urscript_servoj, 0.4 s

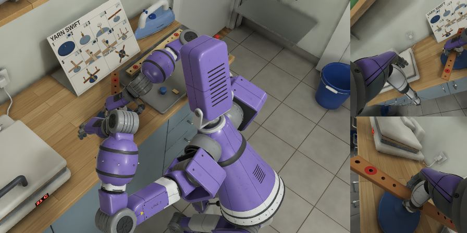R joints 134 27 -95 114 67 -67 58, 495 40 108, 3 -5 -100, 82 58 0, 30, tips 14 24 124, 24 68 125, 6 69 125, -10 43 56. L joints 153 72 -63 121 100 -109 50, 375 279 336, 0 0 -100, -100 0 0, 96, tips 15 12 123, 21 -106 124, 4 -106 125, -13 -107 122. Torso joints 347. Base. Camera -130 843 1465, 25 -55 -80, -86 -50 8
servoj([2.3367, 0.4707, -1.6546, 1.9927, 1.1755, -1.1686, 1.0128]) # right
rq_move(176) # right
set_thumb([0.014, 0.024, 0.124]) # right
set_index([0.024, 0.068, 0.125]) # right
set_middle([0.006, 0.069, 0.125]) # right
set_ring([-0.010, 0.043, 0.056]) # right
servoj([2.6711, 1.2651, -1.0914, 2.1133, 1.7458, -1.9106, 0.8715]) # left
rq_move(0) # left
set_thumb([0.015, 0.012, 0.123]) # left
set_index([0.021, -0.106, 0.124]) # left
set_middle([0.004, -0.106, 0.125]) # left
set_ring([-0.013, -0.107, 0.122]) # left
set_torso([0.347])
set_base([0.000, 0.000, 0.0000])

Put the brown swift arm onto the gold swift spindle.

servoj([2.3236, 0.4682, -1.6783, 1.9965, 1.1462, -1.1519, 1.0290]) # right
rq_move(215) # right
set_thumb([0.018, 0.062, 0.109]) # right
set_index([0.021, 0.048, 0.119]) # right
set_middle([0.005, 0.051, 0.118]) # right
servoj([2.6669, 1.2690, -1.0930, 2.1182, 1.7448, -1.9064, 0.8719]) # left
set_torso([0.349])
